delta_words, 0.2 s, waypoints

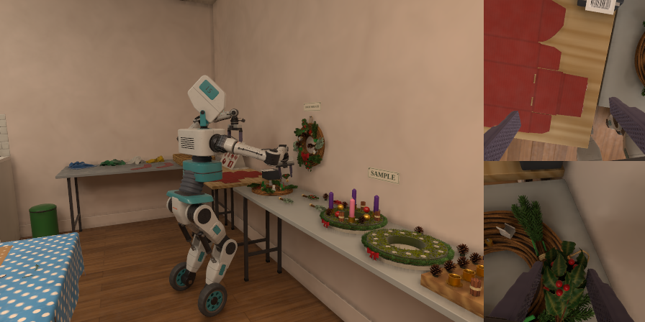R 314 424 2168, 16 82 55, 99 -15 -7, 63. L -59 218 2462, 0 100 0, 64 0 -77, 128. Base. Camera 535, 0 14 99, 100 2 0

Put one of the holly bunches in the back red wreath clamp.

R right 2 down 1 away 8 cw 3 close 3 L right 0 B500500500
